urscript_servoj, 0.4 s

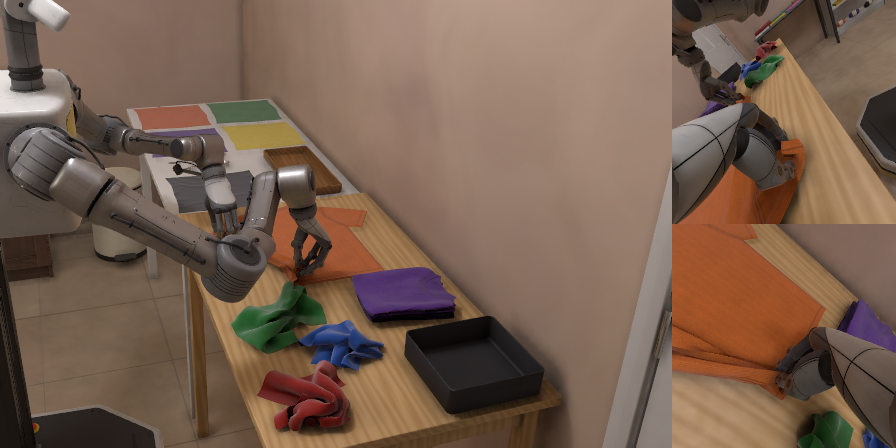R joints 53 29 -57 99 49 -94 65, 613 -55 818, -42 -2 -91, 91 5 -42, 0, tips 19 52 131, 26 62 136, 6 59 135, -11 53 131. L joints 17 55 -34 129 70 -65 -24, 462 202 796, 1 -2 -100, -21 98 -2, 24, tips 16 -35 131, 24 -73 134, 6 -78 134, -11 -77 132. Torso joints 700. Base. Camera 181 -1642 1747, 28 85 -44, 95 -30 4
servoj([0.9189, 0.4992, -0.9938, 1.7244, 0.8515, -1.6348, 1.1428]) # right
rq_move(255) # right
set_thumb([0.019, 0.052, 0.131]) # right
set_index([0.026, 0.062, 0.136]) # right
set_middle([0.006, 0.059, 0.135]) # right
set_ring([-0.011, 0.053, 0.131]) # right
servoj([0.2907, 0.9642, -0.5869, 2.2551, 1.2273, -1.1306, -0.4201]) # left
rq_move(196) # left
set_thumb([0.016, -0.035, 0.131]) # left
set_index([0.024, -0.073, 0.134]) # left
set_middle([0.006, -0.078, 0.134]) # left
set_ring([-0.011, -0.077, 0.132]) # left
set_torso([0.700])
set_base([0.000, 0.000, 0.0000])

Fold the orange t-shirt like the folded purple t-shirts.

set_thumb([0.023, 0.084, 0.111]) # right
set_index([0.020, 0.034, 0.123]) # right
set_middle([0.006, 0.046, 0.128]) # right
servoj([0.2897, 0.9642, -0.5872, 2.2536, 1.2262, -1.1306, -0.4198]) # left
rq_move(231) # left
set_thumb([0.016, -0.043, 0.130]) # left
set_index([0.024, -0.065, 0.133]) # left
set_middle([0.006, -0.070, 0.134]) # left
set_ring([-0.011, -0.069, 0.132]) # left
